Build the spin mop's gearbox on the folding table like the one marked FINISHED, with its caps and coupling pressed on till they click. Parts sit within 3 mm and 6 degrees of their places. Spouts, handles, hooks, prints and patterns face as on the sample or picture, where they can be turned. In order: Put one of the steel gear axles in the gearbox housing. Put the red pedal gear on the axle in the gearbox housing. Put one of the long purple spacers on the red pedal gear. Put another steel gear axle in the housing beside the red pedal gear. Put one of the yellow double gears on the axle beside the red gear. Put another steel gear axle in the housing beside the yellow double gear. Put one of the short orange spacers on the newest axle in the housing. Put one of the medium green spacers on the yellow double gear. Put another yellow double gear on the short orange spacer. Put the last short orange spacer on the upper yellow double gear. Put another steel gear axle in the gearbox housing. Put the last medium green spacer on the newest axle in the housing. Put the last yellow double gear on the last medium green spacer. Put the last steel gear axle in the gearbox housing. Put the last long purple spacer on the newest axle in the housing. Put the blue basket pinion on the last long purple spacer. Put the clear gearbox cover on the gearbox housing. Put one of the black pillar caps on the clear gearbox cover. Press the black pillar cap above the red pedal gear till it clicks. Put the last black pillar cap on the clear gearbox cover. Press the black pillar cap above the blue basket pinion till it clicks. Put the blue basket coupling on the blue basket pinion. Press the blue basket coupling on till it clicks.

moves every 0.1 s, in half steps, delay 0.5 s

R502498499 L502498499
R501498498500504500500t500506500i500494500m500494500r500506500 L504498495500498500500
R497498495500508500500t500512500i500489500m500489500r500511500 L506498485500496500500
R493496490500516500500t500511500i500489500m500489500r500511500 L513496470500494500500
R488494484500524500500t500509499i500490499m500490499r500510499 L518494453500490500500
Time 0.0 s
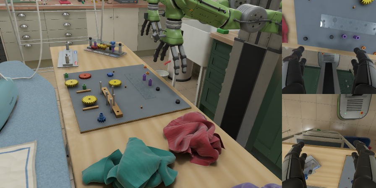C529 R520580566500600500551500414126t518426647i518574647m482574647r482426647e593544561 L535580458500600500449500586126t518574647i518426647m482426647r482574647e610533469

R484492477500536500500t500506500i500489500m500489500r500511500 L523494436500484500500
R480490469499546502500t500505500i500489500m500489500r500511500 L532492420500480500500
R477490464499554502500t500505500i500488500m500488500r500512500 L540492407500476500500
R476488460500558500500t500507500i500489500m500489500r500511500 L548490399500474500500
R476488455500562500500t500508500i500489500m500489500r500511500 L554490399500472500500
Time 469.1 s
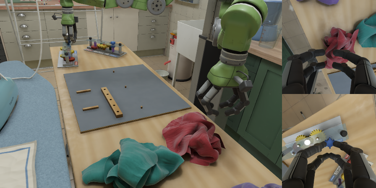C529 R404589559499600500504500600015t518487645i518518646m482505645r482494645e481530565 L560581374500600500400500491017t518516631i518484631m482484630r482516630e582543444

R504516503t500515493i500474489m500477487r500522487
Rt500516493i500473488m500476486r500524486
Ri500472487m500475485
R506516503t500517492i500470486m500474484r500526484
hold
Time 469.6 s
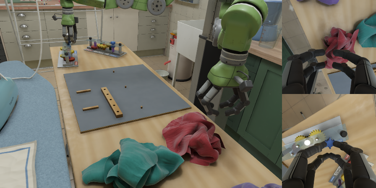C529 R404590559499600500504500600014t518488645i518518646m482505645r482495645e481531566 L560581374500600500400500491017t518516631i518484631m482484630r482516630e582543444

Rt500518492i500468485m500472483r500528483
Rt500519491i500467484m500471482r500529482
R504514501t500520490i500466483m500470480r500530481
R502512498t500521490i500466482m500469479r500531480
R502508498t500522489i500465481m500468478r500531479
R504506499i500463480m500467477r500532478
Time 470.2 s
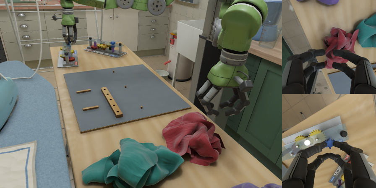C529 R404590559499600500504500600013t518488645i518518645m482505645r482495645e482531566 L560581374500600500400500491017t518516631i518484631m482484630r482516630e582543444

R504504499t500523488i500462479m500466476r500533477
R504502501i500461478m500466475r500534476
hold
Rt500523487i500461477m500465474r500535475
Rt500522488i500463478m500466476r500534476
Rt500518491i500468483m500471481r500529482
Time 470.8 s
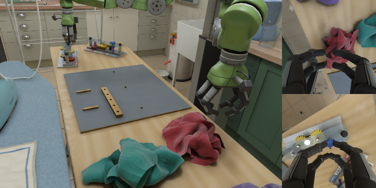C529 R404589558499600500504500600013t518489645i518517645m482505645r482495645e481530565 L560581374500600500400500491017t518516631i518484631m482484630r482516630e582543444

Rt500514494i500473488m500476486r500523487
R502502500t500510497i500479492m500482491r500518491
Rt500506498i500486496m500489495r500511495
R504502501t500503499i500495499m500496498r500504498
Rt500500499i500500499m500500499r500500499
Ri500501499m500500499r500499499
Rt500499499i500501499m500501499
Rt500498500i500502500m500502500r500498500
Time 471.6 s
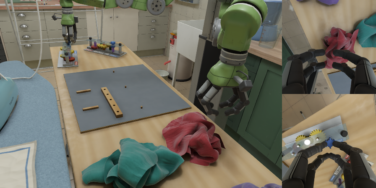C529 R404589558500600500504500600013t518488646i518517646m482505646r482495645e481530565 L560581374500600500400500491017t518516631i518484631m482484630r482516630e582543444

Rt500493500i500505500m500507500r500493500
Rt500487501i500511501m500515501r500485501
R502500500i500513502m500514501r500486501
Rt500496501i500511502m500510501r500490501
Ri500501501
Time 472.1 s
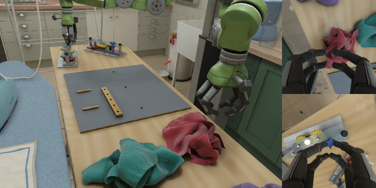C529 R404589558500600500504500600018t518486645i518520645m482508645r482492645e481530565 L560581374500600500400500491017t518516631i518484631m482484630r482516630e582543444

Ri500496499m500502500
Ri500493499r500499500
Ri500494500m500501500
hold
Rt500497500i500500501m500504500r500496500
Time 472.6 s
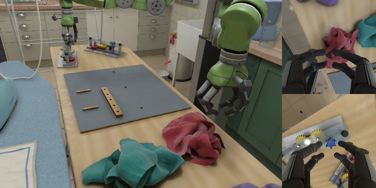C529 R404590558500600500504500600041t518476646i518533647m482523646r482477646e481530565 L559581374500600500400500491017t518516631i518484631m482484630r482516630e582543444

Ri500501500
Rt500497500
Rm500501500
Ri500501500
hold
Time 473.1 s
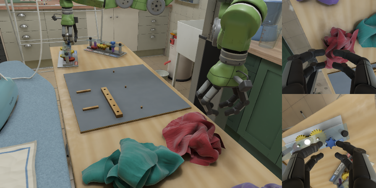C529 R404589558500600500504500600034t518476646i518526647m482525647r482476646e481530565 L559581374500600500400500491017t518516631i518484631m482484630r482516630e582543444

hold
R503488507500496500500
R502480511500494500500
R502476512500492502500
R502480511500490502500t500502500i500497500m500497500r500502500
R503486509500482500500t500508500i500491500m500492500r500508500
R501494506500474500500t500511500i500488500m500488500r500511500
R501498506500468500500t500511500i500489500m500489500r500512500
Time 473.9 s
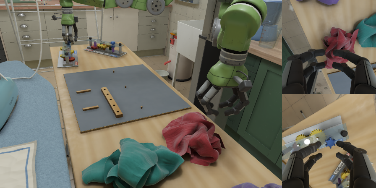C529 R404588559500600500502500600038t518473646i518527647m482527647r482473646e481529566 L559581374500600500400500491017t518516631i518484631m482484630r482516630e582543444

R501500506500466500500t500511496i500482493m500483494r500517494
R501498506500468500500t500501500i500498500m500498500r500501500
R501498506500468500500t500503499i500494498m500494498r500505498
R501498506500470500500t500517492i500477488m500477488r500523488
R501502504500476500500t500499502i500503502m500503502r500498502
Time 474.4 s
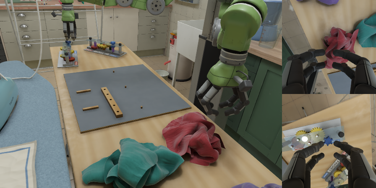C529 R404585561500600500480500598014t518485646i518515647m482515647r482484646e481528567 L559581374500600500400500491017t518516631i518484631m482484630r482516630e582543444

R501506504500484500500t500504499i500494498m500493498r500507498
R502508502500490500500t500495503i500509504m500508504r500493504
R502508500
R504508499m500507502
R504510499i500504501
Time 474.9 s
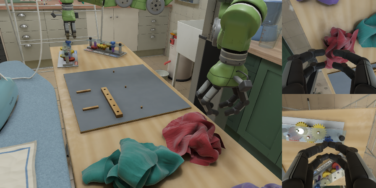C529 R404585562500600500458500591000t518492644i518504643m482506643r482493643e481529567 L560581374500600500400500491017t518516631i518484631m482484630r482516630e582543444

R504514501t500498500r500499500
R504518503
R506522503t500498501
R506526503t500498501i500502501
R506530503
